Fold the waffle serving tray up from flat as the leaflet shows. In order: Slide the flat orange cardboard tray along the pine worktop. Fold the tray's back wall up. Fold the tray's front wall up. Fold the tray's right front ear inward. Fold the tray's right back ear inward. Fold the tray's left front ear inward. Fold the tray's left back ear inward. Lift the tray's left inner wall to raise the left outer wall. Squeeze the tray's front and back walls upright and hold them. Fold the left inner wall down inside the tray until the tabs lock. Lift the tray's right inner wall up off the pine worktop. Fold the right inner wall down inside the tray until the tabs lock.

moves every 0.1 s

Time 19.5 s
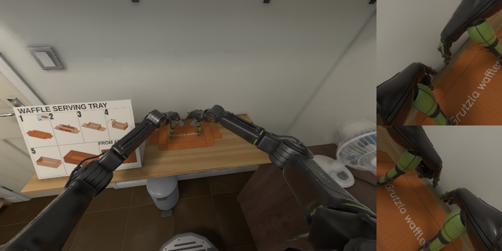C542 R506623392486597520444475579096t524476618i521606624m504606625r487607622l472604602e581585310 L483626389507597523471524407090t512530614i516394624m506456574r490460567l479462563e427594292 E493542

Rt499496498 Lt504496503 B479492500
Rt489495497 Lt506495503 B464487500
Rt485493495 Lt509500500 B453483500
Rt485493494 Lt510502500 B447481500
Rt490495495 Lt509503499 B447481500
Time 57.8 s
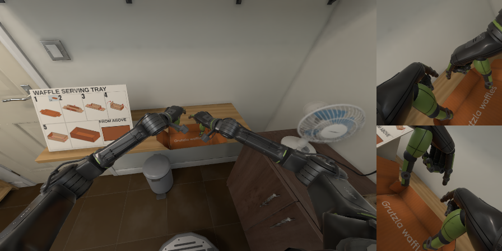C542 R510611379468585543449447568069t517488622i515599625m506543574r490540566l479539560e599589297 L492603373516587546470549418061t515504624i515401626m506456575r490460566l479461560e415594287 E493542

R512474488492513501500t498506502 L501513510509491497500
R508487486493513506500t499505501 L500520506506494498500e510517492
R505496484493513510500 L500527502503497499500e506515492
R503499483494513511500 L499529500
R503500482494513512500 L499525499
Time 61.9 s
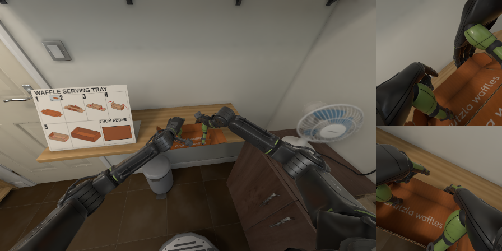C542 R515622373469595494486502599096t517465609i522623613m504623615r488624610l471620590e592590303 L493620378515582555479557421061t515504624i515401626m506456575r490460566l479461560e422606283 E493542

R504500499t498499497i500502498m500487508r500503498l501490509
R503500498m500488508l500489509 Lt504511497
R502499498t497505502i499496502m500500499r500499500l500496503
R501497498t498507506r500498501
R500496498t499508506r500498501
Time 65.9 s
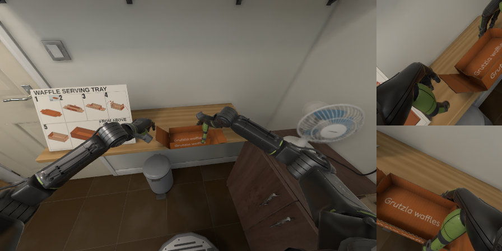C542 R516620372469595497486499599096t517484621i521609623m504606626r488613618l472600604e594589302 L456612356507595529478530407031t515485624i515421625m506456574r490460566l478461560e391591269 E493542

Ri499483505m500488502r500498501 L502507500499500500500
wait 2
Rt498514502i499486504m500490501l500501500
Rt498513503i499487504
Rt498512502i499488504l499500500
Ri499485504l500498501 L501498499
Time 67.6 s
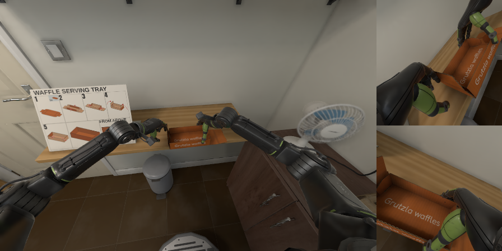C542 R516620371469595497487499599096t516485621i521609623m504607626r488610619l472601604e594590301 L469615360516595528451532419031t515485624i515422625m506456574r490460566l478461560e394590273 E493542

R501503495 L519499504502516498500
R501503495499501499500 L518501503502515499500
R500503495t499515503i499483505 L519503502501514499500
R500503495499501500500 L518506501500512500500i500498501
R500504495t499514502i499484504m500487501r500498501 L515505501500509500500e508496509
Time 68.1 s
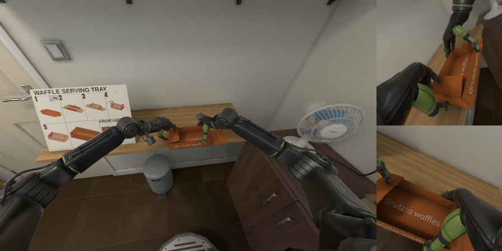C542 R517620370469595498489499599096t516485621i521610623m505607626r488609620l472601604e595590301 L479617361524594524433534434031t515485624i515422626m506456574r490460566l478461560e398588279 E493542

Rt499513502m500488501 L507503500
Ri498485504r499497501
Rt499513502i498485504m500487501r500496502
Rt499515503i498484505m500486502r500495502
Rt499516503m500485502r500494502
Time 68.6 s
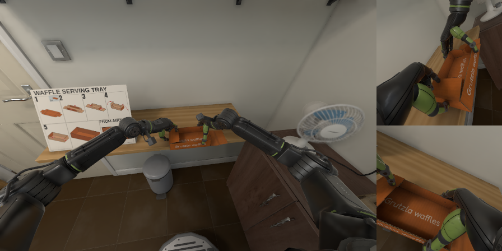C542 R517620370469595498489499599096t516485621i521609623m504607626r488608621l472601604e595590300 L480618362525594524432534436031t515485624i515421626m506456574r490460566l478461560e399588280 E493542

Ri499483505r500493502l500499501
Rt499515503i499483505m500487501l500499500 L500500499
Ri499485505r500491503 Li500501499
Rt498514503
Ri499486504m500488501r500492502
Rt498513502i499490503m500490501r501494502l500501500
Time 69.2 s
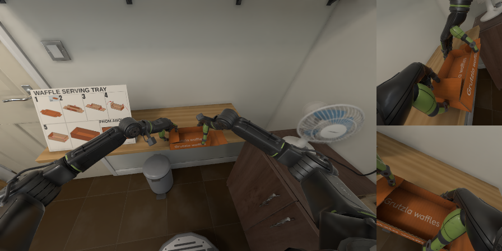C542 R517620370469595499489498599096t517484620i521610623m504605626r487606622l472600604e595590300 L480618362525594524432534436031t515485624i515421625m506456574r490460566l478461560e399588280 E493542

Rt498511502i499492503m500492501r500495501
Rt499504501i500497501m500497500r500498501
Rt500499500i500501500m500501500r500501500 Li501501500
Rt500496498i500502499m500503499r500502499l500502498
Rt500495497i500507496m500504497r500504497l500503498 Li501502500
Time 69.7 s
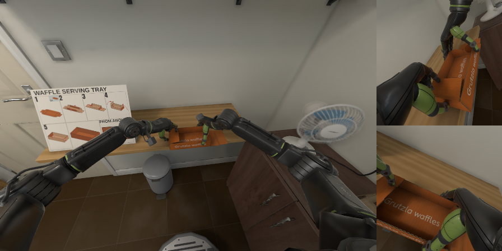C542 R517620370469595498489498599096t517481619i521612621m504608626r487609621l472601604e595590300 L480618362525594524432534436031t515485624i515421625m506456574r490460566l478461560e399588280 E493542

Rt499489493i500513491m500515490r500515489l500514490
Rt499488492i499513489m500512491r500514491l500513491
Rt498490491i499511489m500509493r500509494l500512491
Rt498497496i500502495
Rt499503502i500498501l500503497 Li499501501
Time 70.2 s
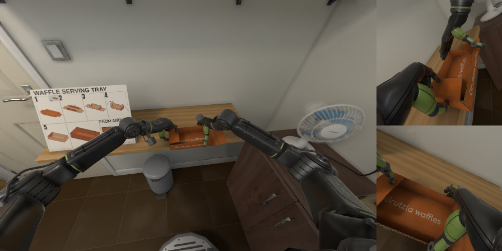C542 R517621369469595497489500599096t515467609i521625610m504621616r487622612l472617593e595590300 L480618361525594524432534436031t515485624i516422625m506456574r490460566l478461560e399588280 E493542

Ri500496504
Ri500497503
Rt500502501
hold
R500497499
R500489499 Li500500499
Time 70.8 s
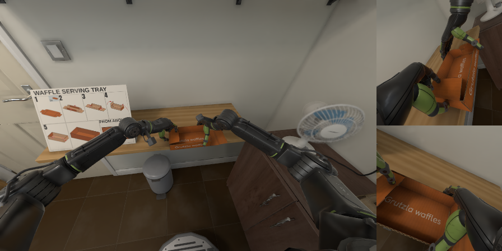C542 R517621369469595497489500599096t514472614i521622614m504621615r487622612l472617592e595590300 L480618361525594524432534436031t515485624i515422626m506456574r490460566l478461560e398588280 E493542

R500480499
R499479500503498500500e502490505
R498482502507496499500
R497486504512494498500
R496488505515492498500
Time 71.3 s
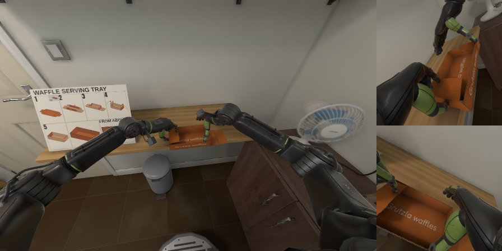C542 R516612371471595505483490598096t514472614i521622614m504621615r487622612l472617592e596586301 L480617361525594524432534436031t515485624i515422625m506456574r490460566l478461560e399588280 E493542

R496491505516491498500
R496491505516491498500
R496491505516491499500 Li501501500
R496491506516492499500
R496491506516492498500
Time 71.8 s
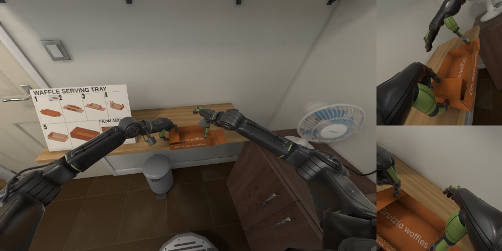C542 R514607375471591529467462587096t514472614i521622614m504621615r487622612l472617592e599588299 L480617361525594524432534436031t515485624i515422625m506456574r490460566l478461560e398588280 E493542

R496492505516491498500
R496492505516491498500
R496491506515492499500
R498494504510495499500 Li500501501
hold
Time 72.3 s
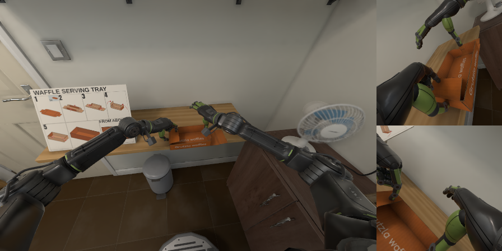C542 R512603379469582547455443569096t514472614i521622614m504621615r487622612l472617592e601589296 L480618361525594524432534436031t515485624i515422625m506456574r490460566l478461560e398588280 E493542

hold
hold
hold
Li499500499
hold
R500498499
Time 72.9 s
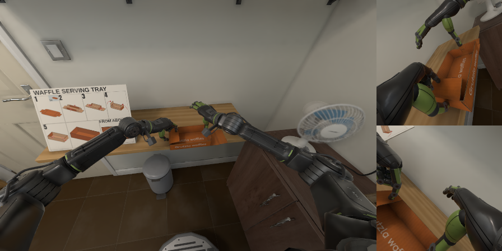C542 R512603379469582548455443569096t514472614i521622614m504621615r487622612l472617592e601589296 L480618361525594524432534436031t515485624i515422625m506456574r490460566l478461560e398588280 E493542

hold
L499499499
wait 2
Rt501500500i500499501
Rt501502502i498496503m500484503r500493503l500501499 Li501500500
Rt501507506i496491507m500449496r500463505l501483511
Rt500512508i495487508m501432476r501427483l504445510
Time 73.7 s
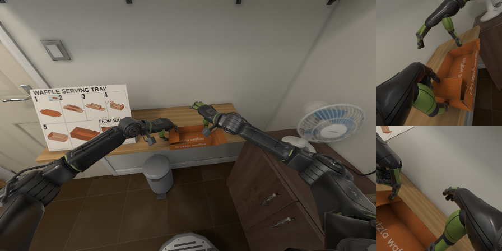C542 R512603379469582548455443569096t515475616i519619617m504601618r487610616l472614595e601589296 L479617361525594524432534436031t515485624i515422625m506456574r490460566l478461560e398588280 E493542

Rt500513507i496487507m503443458r502430459l506426485
Rr504459453l506442456
Ri499497501m501491481r502489470l503477459
Rm500498494l501498478
Rr500500496l501500496
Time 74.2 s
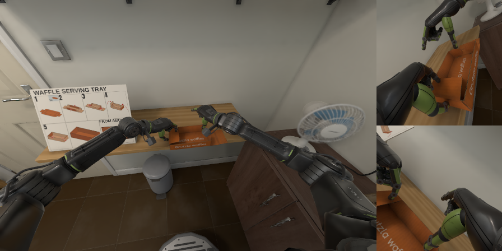C542 R512603379469582548455443569072t515487623i515606624m506544576r490540568l478539563e601589296 L479617361525594524432534436031t515485624i515422625m506456574r490460566l478461560e398588280 E493542

Rr500500498l501500498
Rl501500498 Li499500501
Rt500503501i500493502 Lt500496500i499503501
R499508499500499500500t500505501 L501503499496499504500t500495500i500505500
R499520499 L502507500490498510500i500507499
R499527499500499500500t500504501 L503509500487499513500t500496500
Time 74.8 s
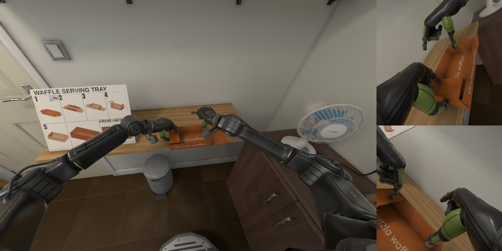C542 R512607379468582547454443568064t515492624i515599625m506544575r490540566l479539560e601591296 L480619361518597518431525433026t515481624i515424626m506456574r490460566l478461560e401586283 E493542

R500527499 L503508500487500513500t501488498i502515497m500500499r500500499l501500499
R499523499 L501507498491500510500t503471492i504529491m500500497r500500497l501500497
R499517499t500501500 L499504498496500505500t503471491i504529490
R499512499 L497502498t503475491i503522492m500500497r500500497l501500497
R499511498 L498500498500500500500t502485496i502512497m500500497r500500497l501500497
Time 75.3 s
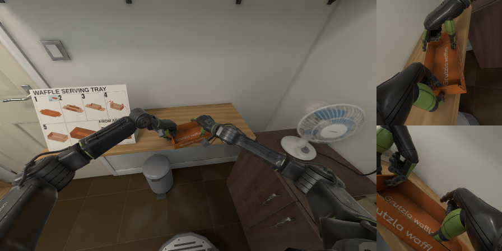C542 R512618379468582547454443568061t515495625i515599626m506544575r490540566l479539560e598597293 L479623361504600504429506430000t516462620i517445620m506456571r490460563l479461557e406582288 E493542

R500509498500499500500 Lt501494499i501505500m500500497
Lt500500501i500501501m500500497r500500497l500500498
Rt502496499 Lt500505501i499498501m500500497r500500497l500500498
Lt500507501i499496501m500500497l500500498
R501507499t503495499 Lt501501501i500501500m500500497r500499498l500499499
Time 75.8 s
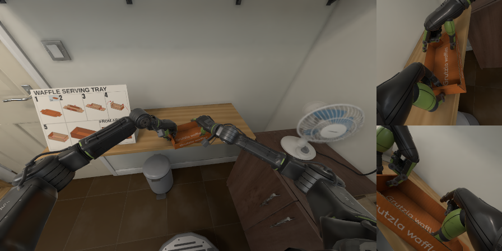C542 R511618379468582546453443568059t514497625i515599626m506544575r490540566l479539560e599596294 L479623361504600504429506430002t515465622i516442623m507456566r490460559l479461553e406582289 E493542

R500498499t503494499 Lt501487497i502514496m500499499r500498500
R501486499e503493502 Lt503472489i505527488l500499500
R500473499t501494499e504488505 Lt504469485i506529484m500499500r499498499l500499500
R500467499t499500500e504485507 L500498498500500500500t504475489i505524488m500499498l500499499
R501469498501502500500t499502500e504487506 L499498498500502500500t503482493i503517493r500499498l500499498
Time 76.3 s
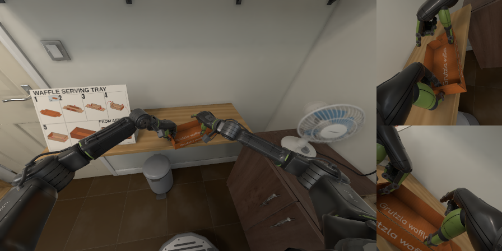C542 R512610379468582547453443568065t516491624i515599626m506544575r490540566l479539560e600592295 L479623360504600504429505430000t515462622i517446623m507455565r490458558l478459552e406582288 E493542

R503471497501503500500t499503500 L498498499500505500500m500500498r500499498
R503481497 L497499499500508500500t502483493i502516492
L497499499500511500500i501517492
L497499500501512500500t502484494i502516493
L497499500501511500500i503515494
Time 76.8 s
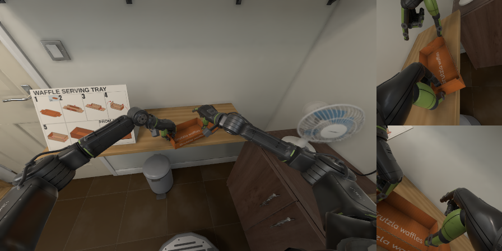C542 R513602378469582548455442568062t515494624i515599626m506544575r490540566l479539560e602589296 L478623361504600503418505443000t517462623i517446624m507455563r490457556l478459551e406582289 E493542

L498499499500510500500t501485495
L498499499500508500500t500486495i502514494
L499499499500505500500t499487495
Lt499488496i501513495
L499501499t499489496i501512495
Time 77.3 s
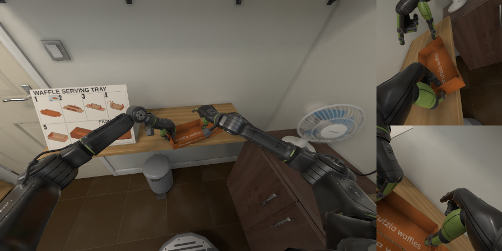C542 R513602378469582548455442568062t515494624i515599626m506544575r490540566l479539560e602589296 L477623361504600503412505453000t518462623i518446624m507455563r490457556l478459551e408582289 E493542

L499503499
L499505499t499488495
L499507499t499486495i502515494
L499508499t500482493i503517492
L499507499t501478490i504521489
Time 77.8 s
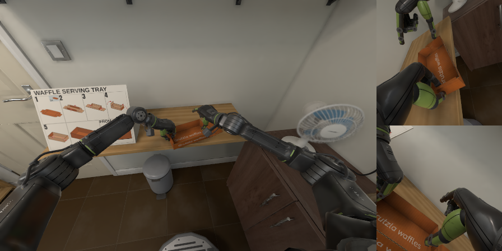C542 R513602379469582548455442568062t515494624i515599626m506544575r490540566l479539560e602589297 L477624361505600503412506453000t517462623i517446624m507455563r490457556l478459551e408583290 E493542

Lt501475489i505524488
Li505524488
Lt501474488i505524487
L499504499t501476489i505523488
L499500499t501477490i504521489
L498500499499503500500t500479491i504520490
L497500499500507500500t500480492
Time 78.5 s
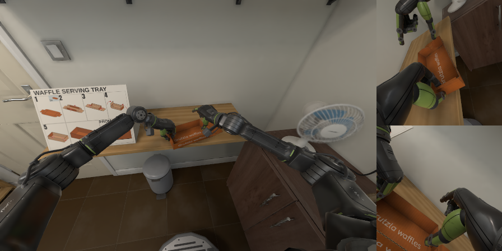C542 R513602379469582548455442568062t515494624i515599626m506544575r490540566l479539560e601589296 L477623361505600502411505454000t517462623i517446624m507455563r490457556l478459551e408582290 E493542

L497500499501511500500t500481492i503519491
L497500499500514500500i503518491
L497500500500514500500i503518492
L498500500500513500500t499482493i501517492
L499500499500510500500
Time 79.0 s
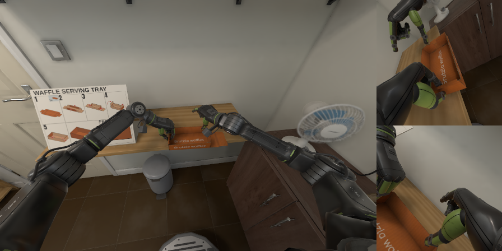C542 R513602378469582548455442568062t515494624i515599626m506544575r490540566l479539560e602589296 L476623361505600501403505476000t516462623i517446624m507455563r490457556l478459551e412582292 E493542

L500500499500507500500
L500501499t501483493e504496504
L499503499
L499505499i503516493
L499507499
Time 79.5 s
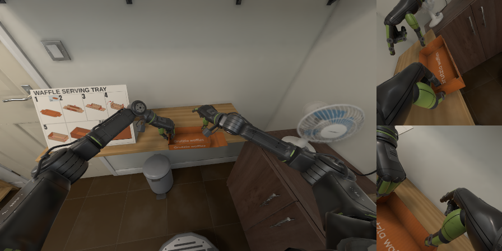C542 R513602379469582548455442568062t515494624i515599626m506544575r490540566l479539560e602589296 L476624362506600501402506483000t516462623i517446624m507455563r490457556l478459551e413581294 E493542

Li503517492
hold
hold
L500507499t500489496i502511495
L500508499t500498499i500502499
L500509499t500501500i500498500
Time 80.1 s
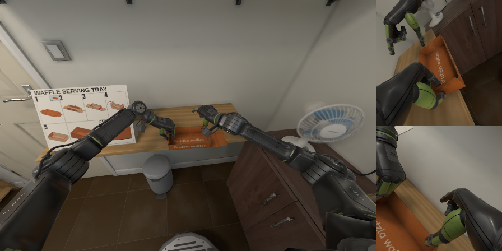C542 R513602379469582548455442568062t515494624i515599626m506544575r490540566l479539560e602589296 L476624362506600501402506483000t516463623i517446624m507455563r490457556l478459551e414581294 E493542

L500508499t501503500i500496501
Lt501508501i500491501m500500502r500501501l500501501
Lt500512501i499486501m500503505r500500503l501503503
L500500498i499490501m500500507r500501504l500501504
Lt499506500m499500512r500503504l500501503
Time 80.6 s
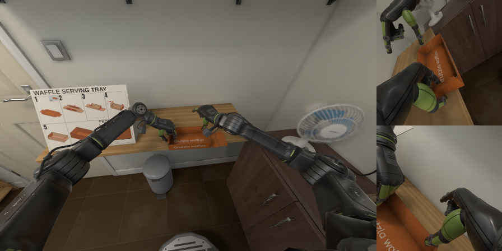C542 R513602378469582548455442568062t515494624i515599626m506544575r490540566l479539560e602589296 L476626362506600501402506483014t516474624i516432625m507457565r490458559l479461553e414582293 E493542

Lt499502500i499499500m499499512r500502506l500500505
Lm499499510
L500504499m500499509l501500504
R500500499500501500500t500510500i500492500 L501501499t500508500i500491500m500498510r500500502
R500502495500502500500t500513500i500488500 L501492499t500520500i500480500
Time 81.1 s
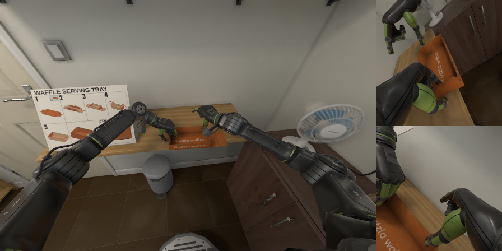C542 R513602379469582548455442569059t515496624i515597626m506544575r490540566l479539560e602589296 L476625362506600502402506483019t515477624i515429625m506458574r490460565l479461559e414581294 E493542

R502504491500503500500t500513500 L500481499t500528500i500472500m499497508
R507502488t500512500i500490500 L500468499t500522500m500499504
R512500486499499500500t500506500i500490500 L501464499501498500500m500501496
R514500486t500505500i500496500 L503476501503492497500m500501494
R514501486499498499500t500503500i500496500 L505489504505487494500i500499500m500501494
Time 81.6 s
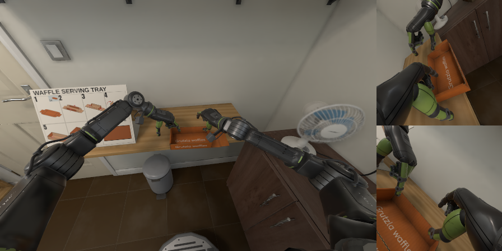C542 R517604373470582548456443570035t515512624i515580626m506544575r490540566l479539560e606589291 L477612362507600503403507477062t515505624i515401625m506456578r490460566l479461559e411577294 E493542

R513501487t500506500i500494500m500500499r500500499l500500499 L506495505505485493500m500500497
R513500487499498500500t500499500i500499500 L506495505505484493500
R514500487499498500500t500501500i500500499 L506495505506484493500e488505491
R515500487i500501500 L506496504506484493500
R514501486500498500500r500500501 L507496504506484493500
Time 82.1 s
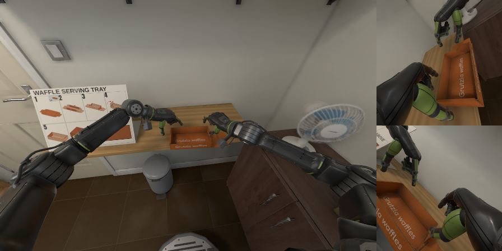C542 R525605366469583546454444569031t515515624i515578625m506544574r490540565l479539559e615585284 L481610366516597517415523452062t515506624i515401625m506456575r490460566l479461559e405580289 E493542

R514501486499498499500 L507495504506484493500
R513500487499498499500 L507496504506484493500
R513501488 L507496504506484493500
R512503489500499500500 L507496504506484493500
R510506491 L507496505506484494500
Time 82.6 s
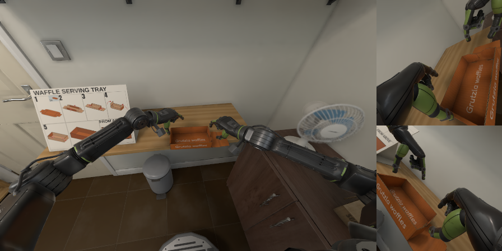C542 R533606360468584545451445568030t515515624i515578626m506544574r490540566l479539559e622580277 L485608370521592534437539433062t515506624i515401625m506456575r490460566l479461559e404586286 E493542

R507510494 L508497505506484494500
R506512496 L507497505506484493500
R506512497501501501500 L507496505506484493500
R505512496 L506498505505485494500
R505513496501501501500 L505503503505487495500
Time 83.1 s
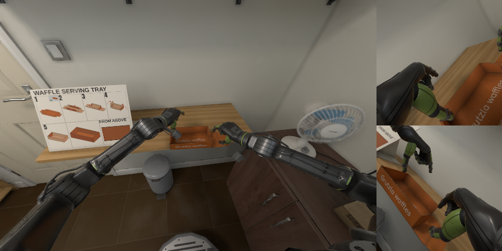C542 R536613358468583546452444568030t515515624i515578626m506544574r490540566l479539559e623581272 L490606373520585549464553423062t515506624i515401625m506456575r490460566l479461559e413599283 E493542

R506513497501502500500 L504510502504490496500
R505513496501502500500 L502521501502494498500
R504510496 L499528500501498500500
R502505498 L498527499e502509492
R500501499 L499522498
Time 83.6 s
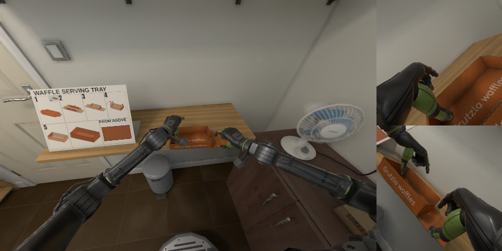C542 R539619357468582547454443568030t515515624i515578626m506544574r490540566l479539559e623585269 L491617375519582554473557422062t515506624i515401625m506456575r490460566l479461559e419608278 E493542

L499517498
L499512499
L498511500
Lt501503500
L499510501
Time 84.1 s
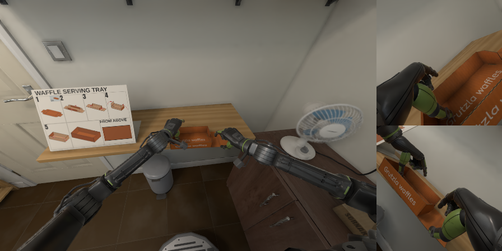C542 R539619358468582547454443568030t515515624i515578626m506544574r490540566l479539559e623585270 L491620375519582554473557422059t514502625i515401625m506456575r490460566l479461559e420609279 E493542

Lt502505499
Lt502506499
Lt502507499
R499500501 Lt502508499
R498500502 Lt503509498
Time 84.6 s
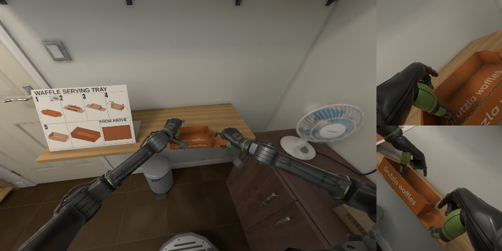C542 R539619358468582547454443568030t515515624i515578626m506544574r490540566l479539559e623585270 L491620375519582554473557422059t514502626i515401625m506456575r490460566l479461559e419609279 E493542

hold
Lt503510497
Lt503510497
hold
R502508500 Lt503511497
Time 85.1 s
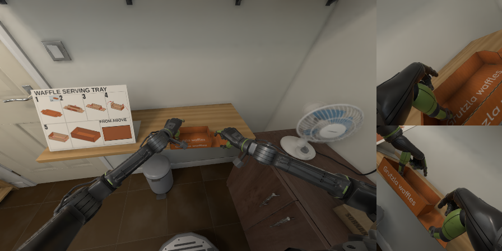C542 R539619358468582547454443568030t515516624i515578626m506544574r490540566l479539559e623585270 L491620375519582554473557422060t514503624i515401625m506456575r490460566l479461559e420609279 E493542

R505520500500501500500 Lt504511497
R504522504
R501516509 Lt504511498
R499508515
R497503518 Lt504512498
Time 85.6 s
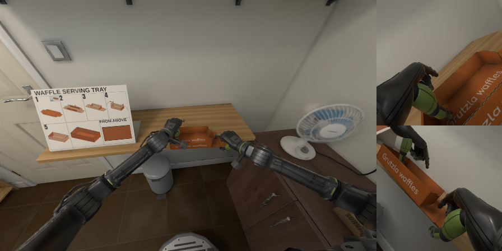C542 R540628363469582548455443568030t515516624i515578626m506544574r490540566l479539559e620590270 L491620375519582554473557422061t515504625i515401625m506456575r490460566l479461559e419609279 E493542

R498495514
R499487506
R498482502499499499500 Lt504513496
R495480503496497497500t499501500
R494479505493494495500 Lt504514496
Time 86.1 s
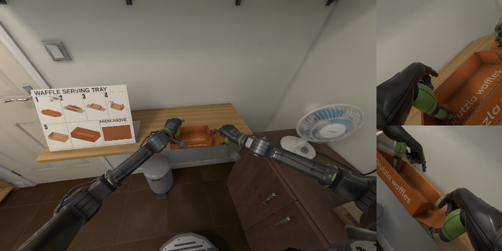C542 R539621366469585544451447569032t516514624i515578626m506544574r490540566l479539559e620584276 L491620375518582554473557423060t515504625i515401625m506456575r490460566l479461559e419609279 E493542

R495479506492492494500
R496480506491490493500t499502500 Lt504515496
R496480505491489493500
R492480505492487493500t499503500
R486482504493485493500 Lt504515495
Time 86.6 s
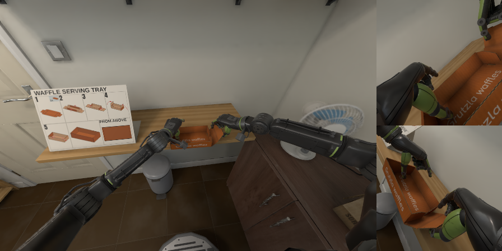C542 R536611369474593525432464564030t514516624i515578626m506544574r490540566l479539559e619565288 L491620375519582554473557423061t515504625i515401625m506456575r490460566l479461559e420609278 E493542

R480485502494483494500
R476489499495483495500 Lt504516495
R475492498497485496500
R477494497498491498500t501501500 Lt505516496
R477497497498496498500 Lt505515496
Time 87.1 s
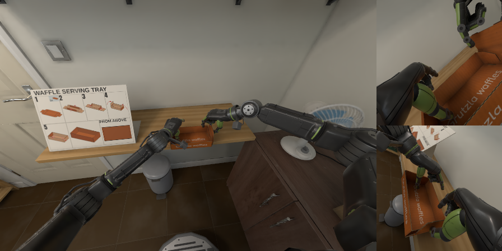C542 R525607367477596513416474548030t514516624i515578626m506544574r490540566l479539559e611564298 L491620375519582554473557423062t515505625i515401625m506456575r490460566l479461559e420609278 E493542

R476501498498499497500 Lt504515495
R475506498498500496500 Lt504515495
R476510498499501497500t502502500
R487506498500502500500e493499506 Lt506515495
R510490499503506505500t503503500e514494489
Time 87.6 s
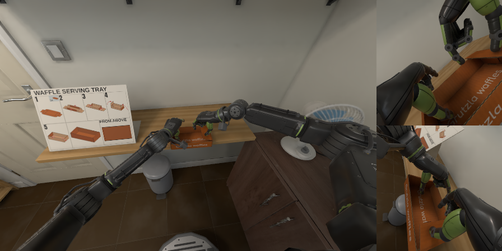C542 R516609366480597511416477550030t515516624i515578626m506544574r490540566l479539559e604563304 L491620375519582554473557423061t516504624i515401625m506456575r490460566l479461559e420609278 E493542

R529477501506510508500 Lt506515495
R537480499505514507500 Lt505514496
R537487499503516504500t501500500 Lt503514496
R535492499502516502500t500499500 Lt502513496
R534495500502517501500t499499500 Lt502513496
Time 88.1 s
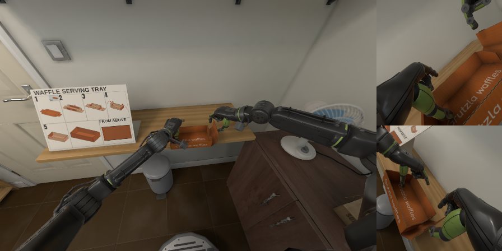C542 R535601367476594525435466568029t516516624i515578626m506544574r490540566l479539559e618560290 L491620375518582554472557423061t515504624i515401625m506456575r490460566l479461559e419609278 E493542

R533498500501517500500 Lt501513496
R528498500500514500500t499499500 Lt502514496
R515499499500508500500 Lt500513496
Lt503514496
Lt500513496
